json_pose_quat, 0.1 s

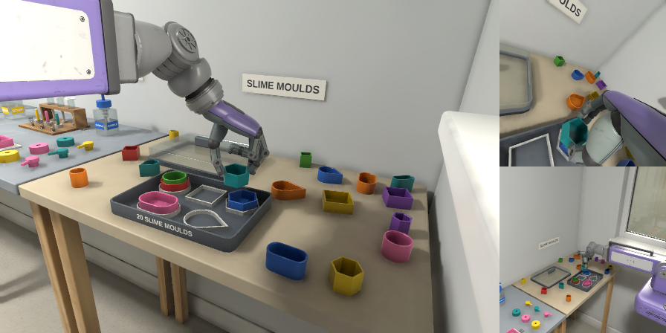R 635 -52 80, 0 0 -100, 69 -72 0, 43, tips 15 15 122, 24 75 123, 7 73 123, -8 30 73, -18 31 64. Base. Camera 183 -323 293, 82 44 -37, 49 -87 3
{"arm": {"position": [0.635, -0.052, 0.080], "rotation": [0.001, -0.927, -0.375, -0.003], "gripper": 0.043, "thumb": [0.015, 0.015, 0.122], "index": [0.024, 0.075, 0.123], "middle": [0.007, 0.073, 0.123], "ring": [-0.008, 0.030, 0.073], "little": [-0.018, 0.031, 0.064]}, "base": [0.000, 0.000, 0.000]}

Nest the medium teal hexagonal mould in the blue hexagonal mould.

{"arm": {"position": [0.626, -0.069, 0.064], "rotation": [-0.002, -0.930, -0.368, 0.000], "gripper": 0.028, "thumb": [0.016, 0.019, 0.122], "index": [0.024, 0.072, 0.123], "middle": [0.007, 0.071, 0.122], "little": [-0.017, 0.032, 0.067]}}
